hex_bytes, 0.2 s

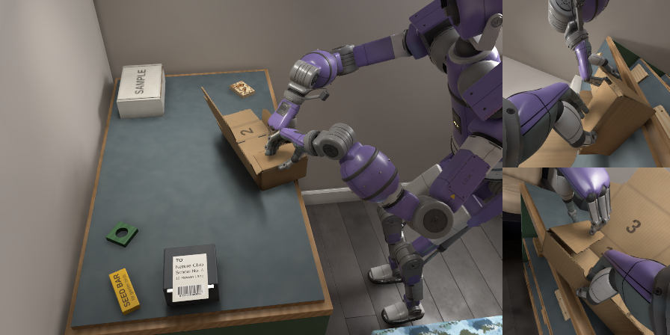R 104 886 1040, 7 100 0, -74 5 -68, 0, tips 23 39 124, 20 50 125, 5 46 122, -11 43 119. L 77 826 905, -53 85 0, 38 24 -89, 37, tips 15 -21 124, 19 -76 126, 4 -71 125, -12 -67 122. Base. Camera 1796, 0 69 72, 100 0 0

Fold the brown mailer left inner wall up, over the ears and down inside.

7FE80281F800800800FFF800800800800800800800800800800800800800800800800800800C44800800800800800800800800800800800800800800800
